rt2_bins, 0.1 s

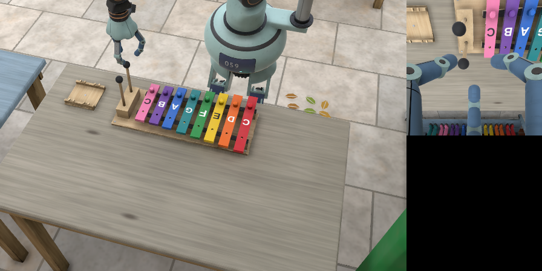R 343 -319 267, 1 0 -100, 51 86 0, 49, tips 0 -33 147, 28 16 146, -28 16 147. Base. Camera 1298 193 1235, -58 -15 -80, -26 97 0

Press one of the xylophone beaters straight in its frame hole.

0 128 128 128 128 128 128 167 128 128 128 128 128 128 128 128 128 128 128 128
